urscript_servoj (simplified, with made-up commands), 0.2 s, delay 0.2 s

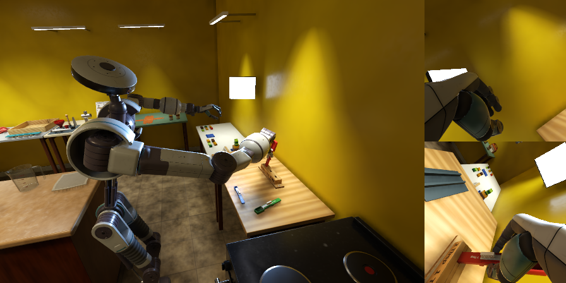R joints 83 4 -67 49 77 -45 -62, 937 176 145, 50 3 -87, 6 100 7, 11, tips 22 35 153, 23 79 155, 9 54 87. L joints 96 94 -97 93 32 13 55, 690 667 305, 70 -13 -70, -69 12 -71, 18, tips 21 -39 154, 33 -77 155, 9 -77 154. Torso joints 540. Base. Camera 296 -957 818, 18 89 -41, 97 -22 -5
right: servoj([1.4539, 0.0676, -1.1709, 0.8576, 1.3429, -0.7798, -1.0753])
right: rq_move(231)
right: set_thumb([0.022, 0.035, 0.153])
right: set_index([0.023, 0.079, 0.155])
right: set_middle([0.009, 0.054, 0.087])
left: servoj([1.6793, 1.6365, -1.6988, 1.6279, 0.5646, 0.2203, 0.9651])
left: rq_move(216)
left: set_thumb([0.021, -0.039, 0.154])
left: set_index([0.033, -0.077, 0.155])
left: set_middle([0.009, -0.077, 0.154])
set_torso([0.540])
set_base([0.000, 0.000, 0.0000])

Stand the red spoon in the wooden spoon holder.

right: servoj([1.4510, 0.0685, -1.1679, 0.8588, 1.3478, -0.7797, -1.0801])
right: rq_move(255)
right: set_thumb([0.023, 0.039, 0.152])
right: set_index([0.024, 0.075, 0.154])
right: set_middle([0.009, 0.054, 0.085])
left: servoj([1.6796, 1.6373, -1.6986, 1.6303, 0.5643, 0.2175, 0.9648])
left: rq_move(215)
set_base([0.000, 0.000, 0.0001])
